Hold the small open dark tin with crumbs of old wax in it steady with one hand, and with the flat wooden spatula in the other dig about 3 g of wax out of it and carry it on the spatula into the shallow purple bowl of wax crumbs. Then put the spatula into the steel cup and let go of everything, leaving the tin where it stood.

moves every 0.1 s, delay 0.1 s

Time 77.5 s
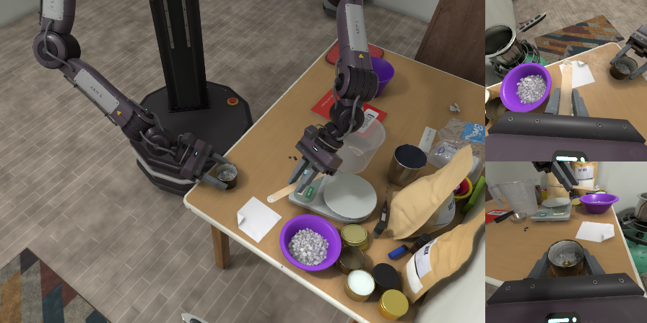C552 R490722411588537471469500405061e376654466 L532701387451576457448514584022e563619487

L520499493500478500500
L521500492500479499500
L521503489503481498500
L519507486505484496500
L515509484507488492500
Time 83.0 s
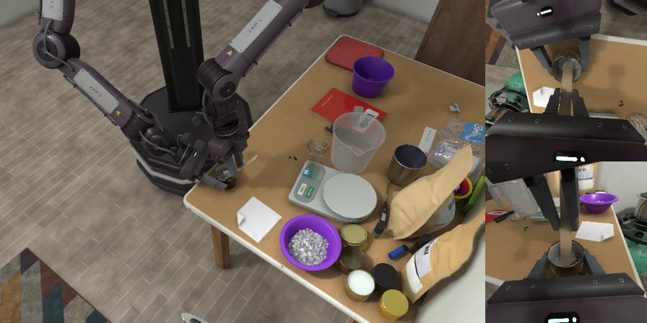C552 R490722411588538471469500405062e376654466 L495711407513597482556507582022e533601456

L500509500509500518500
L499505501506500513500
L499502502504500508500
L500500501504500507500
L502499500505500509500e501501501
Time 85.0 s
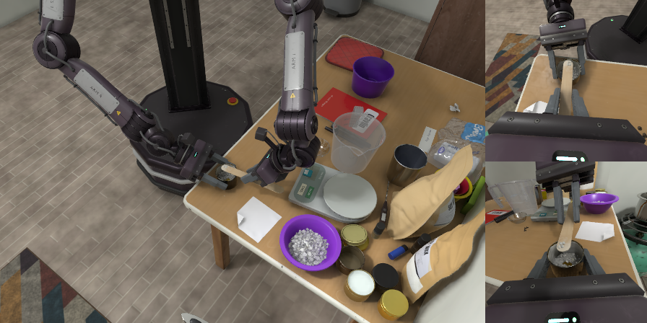C552 R490722411588537471469500405061e376654466 L501712404440578521548514587022e530614458

hold
hold
L501495500501499500500
L503490499503498499500
L506484498504497498500
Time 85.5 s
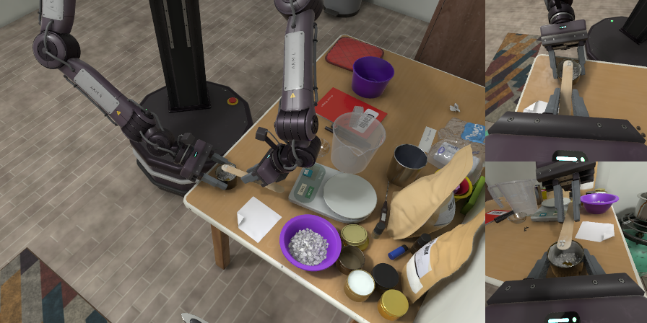C552 R490722411588537471469500405061e376654466 L501711404440577521547513587022e530614458

L508480497504495498500
L511482496504492499500
L513486494504488499500
L515491493503483500500
L517495492501480500500
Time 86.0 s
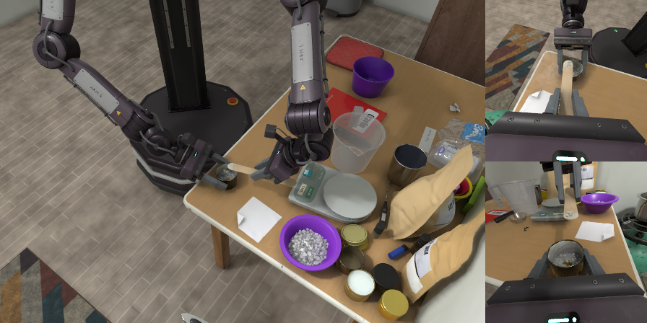C552 R490722411588537471469500405061e376654466 L507703400439577517532505595022e532610457

L519498492500479500500
L519499491499478500500
L519499491499477500500
L520498491500478501500
L520498490500478501500
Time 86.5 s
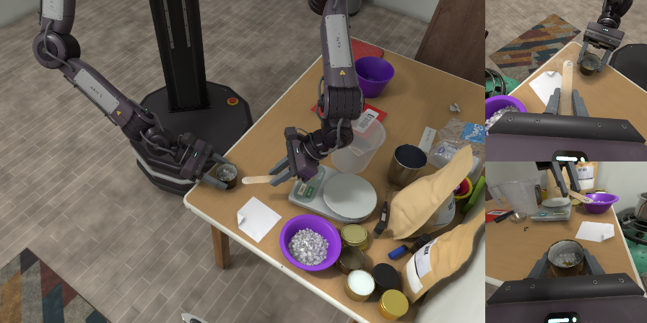C552 R490722411588538471469500405061e376654466 L518702394437577490490504599022e549613468

L519498490499477500500
L520498490499477500500
L521498490500478500500
L521499490500478500500
L521499490499478500500
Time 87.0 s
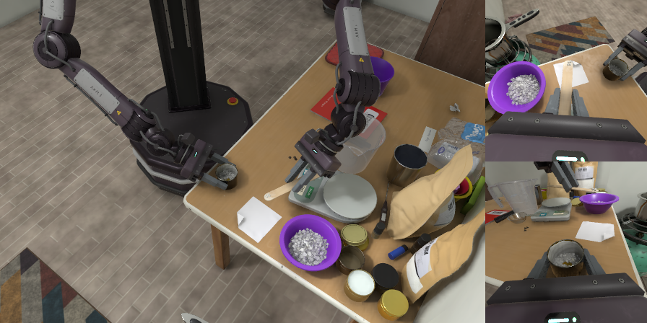C552 R490722411588538471469500405061e376654466 L530702388447577465449504586022e560618482

L521498491499478500500
L522499491500478500500
L522502488502480498500
L521505485505483496500
L518508483508487493500
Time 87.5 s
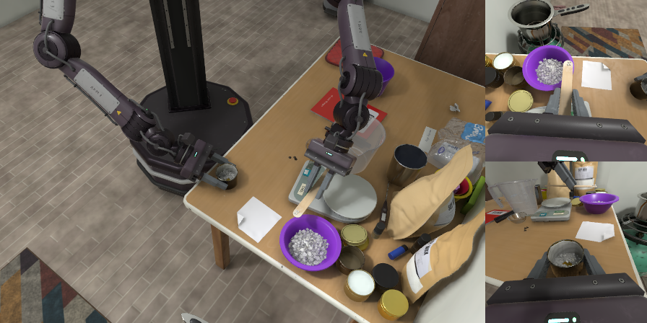C552 R490722411588538471469500405061e376654466 L543702382466578448419504559022e563621490

L514509483509491490500
L508506487509496485500
L504501491509501481500
L500498495509504479500e476487470
L498497497508506478500
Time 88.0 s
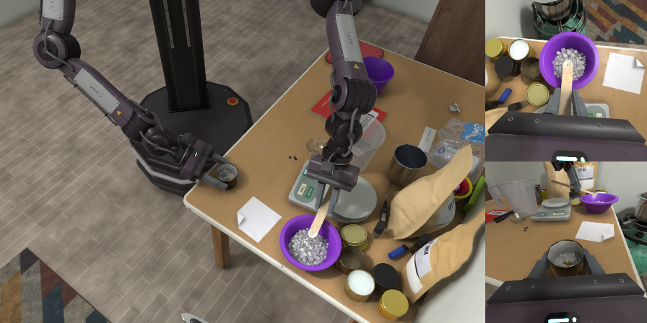C552 R490722411588537471469500405061e376654466 L549706374493591460417517553022e553619475

L498496497508507478500
L498496497507507480500
L497496498505505485500
L498497500504503490500
L499497500
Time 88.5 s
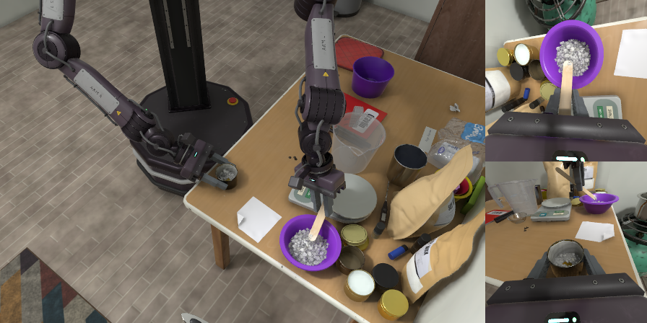C552 R490722411588537471469500405061e376654466 L548705372522593471433536565022e541614463

hold
L499499502500500500500
hold
hold
hold
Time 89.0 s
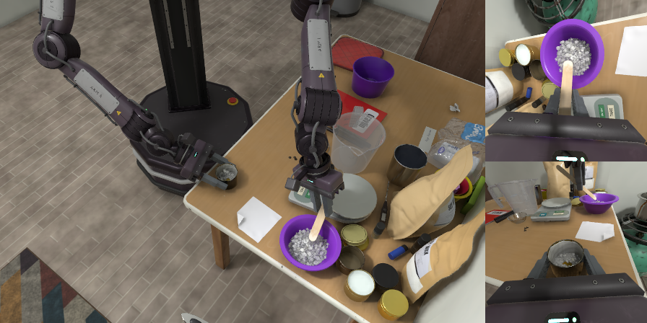C552 R490722411588537471469500405061e376654466 L548705372524593472434537566022e538614462

hold
hold
hold
L502493505501501500500
L505485509502503500500
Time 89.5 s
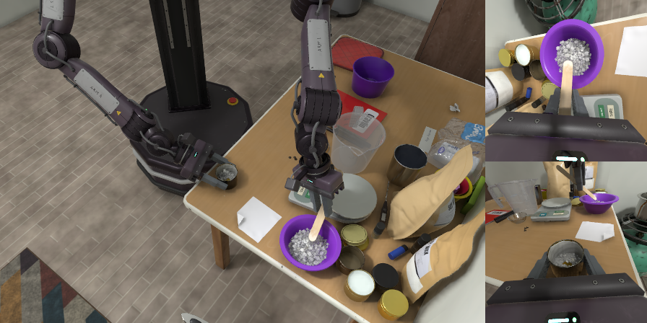C552 R490722411588537471469500405061e376654466 L548704372524593472434537566022e538614462

L509474513503506500500
L514465519505509499500
L520460525508512498500
L526458530510515497500
L531458532512519496500
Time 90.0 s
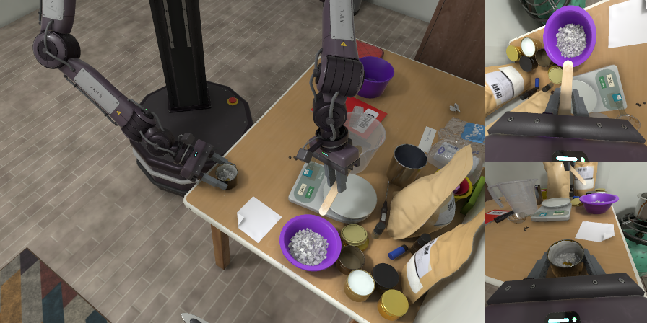C552 R490722411588537471469500405061e376654466 L556688382522595478447531579022e551606468

L534460533513521494500e516473512
L535468531513522492500e512471509
L536476528512523491500e509474510
L541486526510522489500e510481512
L548494526508521488500
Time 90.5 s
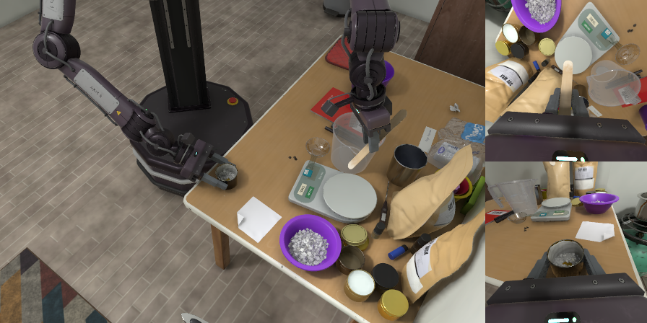C552 R490722411588538471469500405061e375654466 L576670398528595489488515598022e561591477

L554499527506520488500
L556503526504519488500
L552508523503516490500
L544512519502512492500
L532516513501508494500
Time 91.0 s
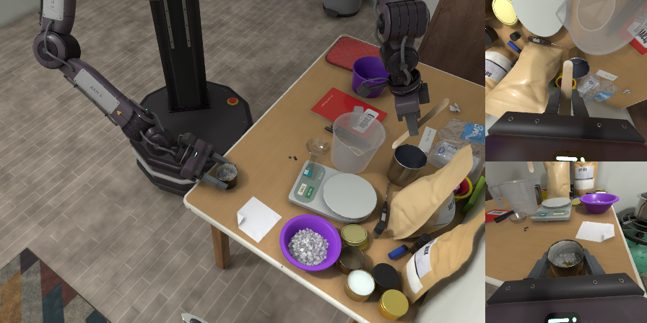C552 R490722411588538471469500405061e375654466 L606673412543589486525503597022e571589491

L522519508500505496500
L514516504499503498500
L508510503
L503504502500501499500
L500500501
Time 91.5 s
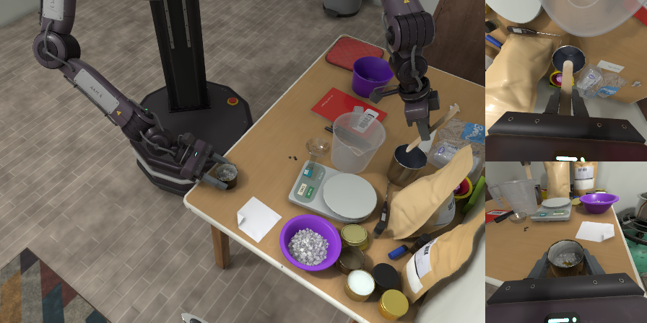C552 R490722411588537471469500405061e375654466 L616682415547587483532502595022e573593496

L498499501500500500500
hold
L499498501
hold
hold
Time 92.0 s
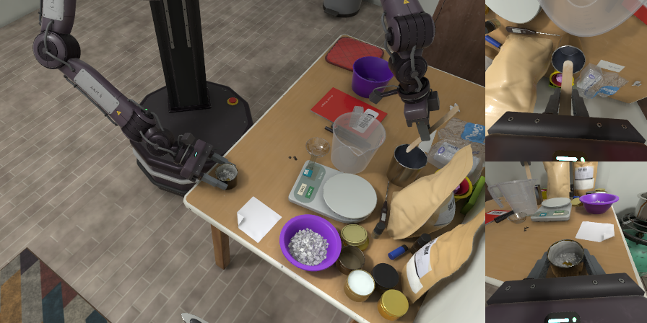C552 R490722411588537471469500405061e375654466 L616682415547587483532502595022e573593496

L499498500
hold
hold
hold
L499507501
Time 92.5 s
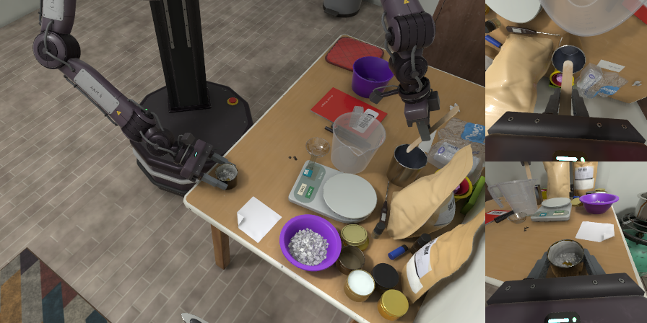C552 R490722411588537471469500405061e375654466 L616681415547587483532502595022e572593496

L498516501
L498526501
L498532501
L498534502
L497532501
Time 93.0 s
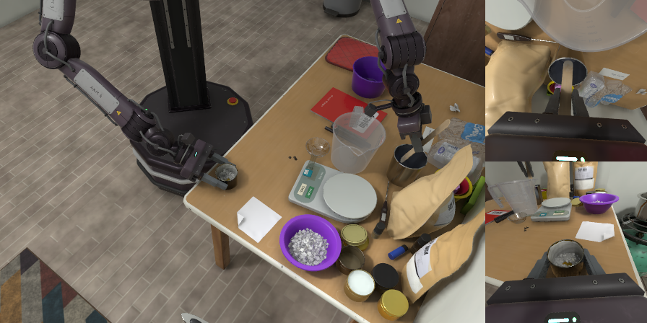C552 R490722411588537471469500405061e375654466 L615695415547587483532501595022e571597493

L498525501500500501500
L498518501
L499512501500500501500
L499509501
L499504501
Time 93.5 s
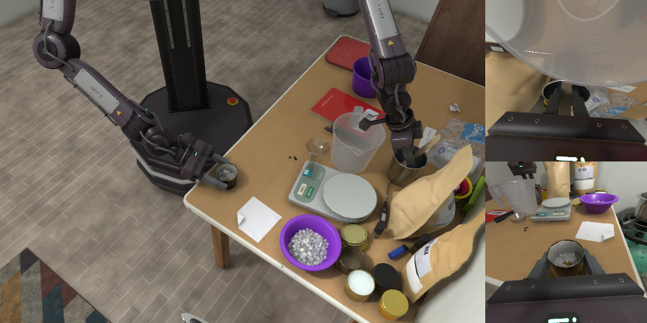C552 R490722411588537471469500405061e375654466 L615707415546587483532502595022e568604488

L499500501
hold
hold
R500499501500500500526 L499499501500500500513
hold
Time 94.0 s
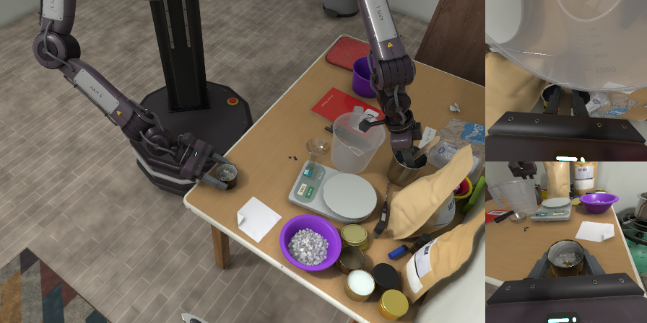C552 R490722411588537471469500405061e375654466 L615708415545587483532502595022e568605488

hold
R499499500
hold
hold
R498499501 L499497501
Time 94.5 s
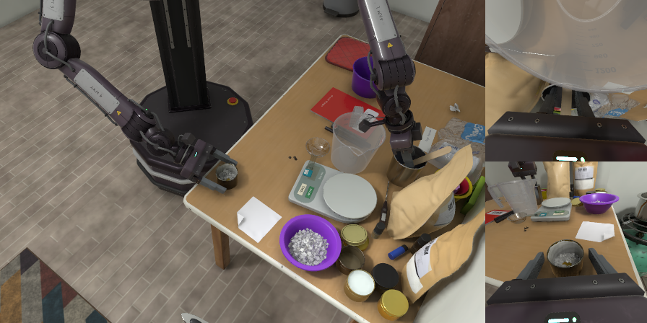C552 R490722411588538471469500405087e375654466 L615708415545588483532502595035e568605488

R495496502 L497493502
R490492504 L494487503
R484486505 L490480504
R481481507 L488473504
R479472507 L487464505e507483511
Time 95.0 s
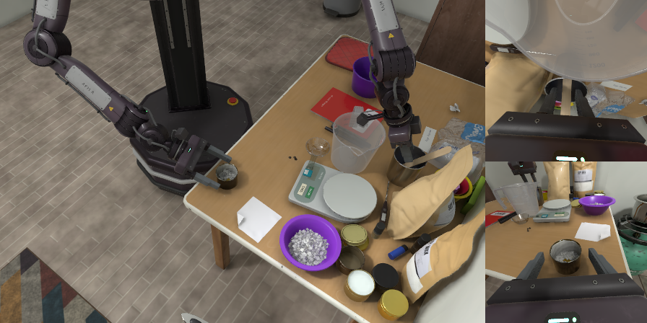C552 R485718412588538471469500405087e370653467 L612702416545587483532502595035e570602491

R480464507 L488458505e507480512
R483465506 L489459505
R486472505 L491466504
R492484503 L495480502
R498495501
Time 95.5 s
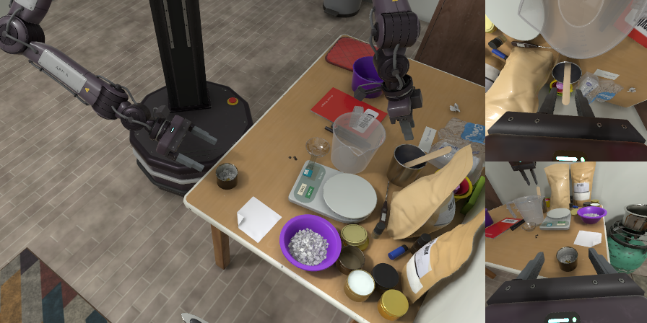C552 R476701415588538471469500405087e354645469 L606682418545587483532502595035e574593499

hold
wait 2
R499499501
hold
R498499501
hold
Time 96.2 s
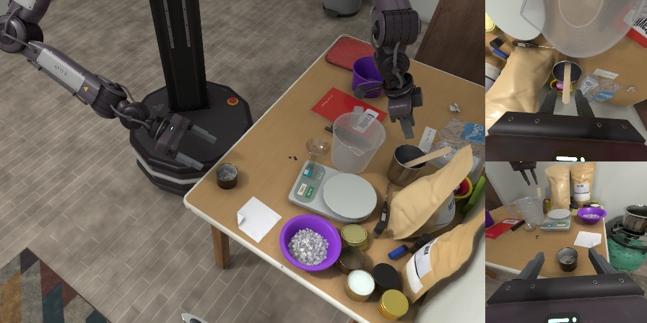C552 R476701415588538471469500405087e353645469 L606682418545588483532502595035e574593499

R499499500
hold
hold
hold
hold
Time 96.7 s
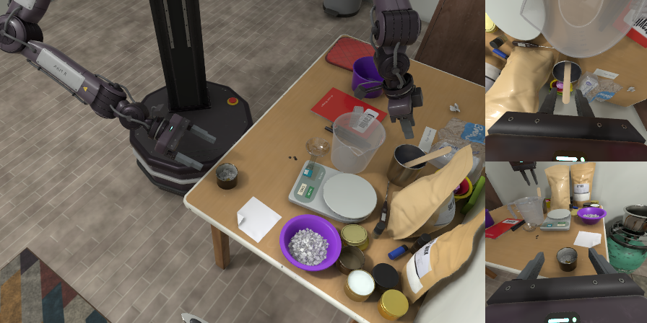C552 R476701415588538471469500405087e353644469 L606682418545588483532502595035e574593499

hold
hold
hold
hold
hold
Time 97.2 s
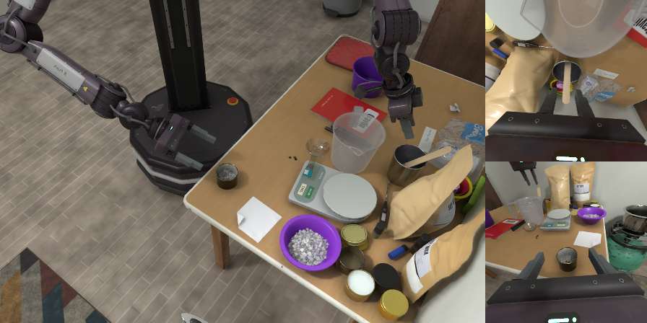C552 R476701415588538471469500405087e353644469 L606682418545588483532502595035e574593499

done
